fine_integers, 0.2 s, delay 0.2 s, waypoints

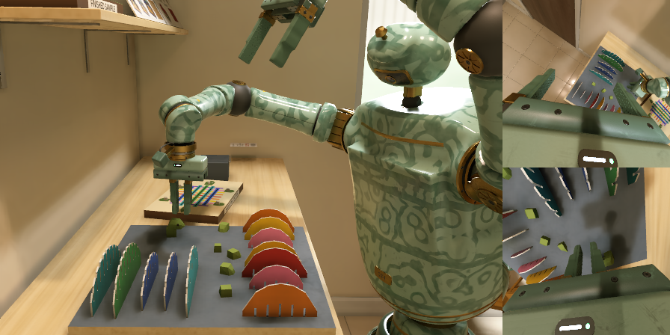R 574 -206 128, 1 0 -100, 86 -51 1, 16. L 522 108 473, 53 0 -85, 0 -100 0, 110. Base. Camera 816 767 490, -38 -89 -26, -92 38 2
57431,-20630,12771,27211,15601,119,1592,52225,10756,47291,-30175,-20,-8632,11000,0,0,0

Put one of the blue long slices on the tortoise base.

57463,-20710,12713,27224,15672,60,1592,52149,10592,47296,-30247,14,-8512,11000,2642,3322,987
